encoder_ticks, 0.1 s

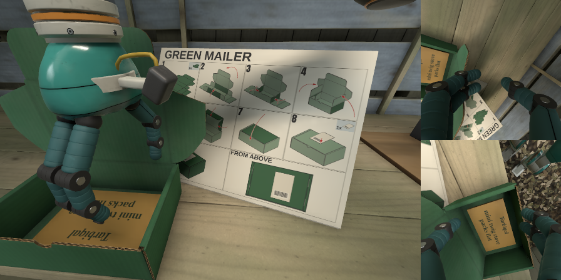R joints 85 30 -69 102 81 -93 -53, 386 10 912, -1 0 -100, -77 64 0, 92, tips 0 -56 145, 12 53 146, -12 53 146. L joints 75 52 -34 87 74 -91 -140, 598 193 1067, 36 -24 -90, 93 0 38, 30, tips 0 24 146, 12 -23 146, -12 -23 147. Torso joints 480. Base. Head -20 30. Camera 193 -31 1060, 81 -30 -50, -34 -94 0
3013,2388,1261,3203,2974,990,1450,92,0,-56,145,12,53,146,-12,53,146,2897,2637,1661,3034,2886,1012,452,30,0,24,146,12,-23,146,-12,-23,147,480,0,0,2048,1820,2391

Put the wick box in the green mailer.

2980,2483,1288,3326,2996,966,1613,84,0,-51,145,12,50,146,-12,51,146,2897,2637,1661,3035,2886,1011,453,30,0,24,146,12,-23,147,-12,-23,147,480,0,0,2048,1820,2391
